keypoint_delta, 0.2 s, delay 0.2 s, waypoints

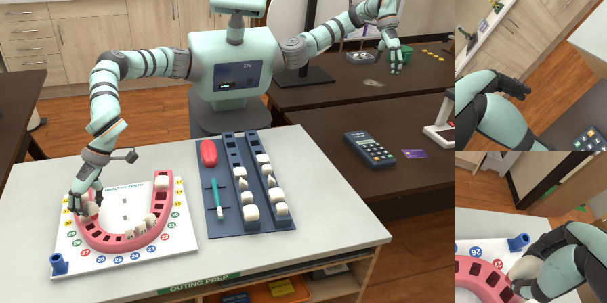R -324 603 611, 0 100 1, -61 1 -79, 23, tips 12 21 104, 17 57 105, 3 57 105. L 511 440 1098, 0 100 0, -26 0 97, 81, tips 13 10 103, 18 -89 104, 3 -90 105. Base. Camera 733, 0 58 81, 100 0 0

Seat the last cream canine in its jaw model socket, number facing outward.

R494532494491500487509499509t501516496i500490497m500493498 L501500500 B501501500
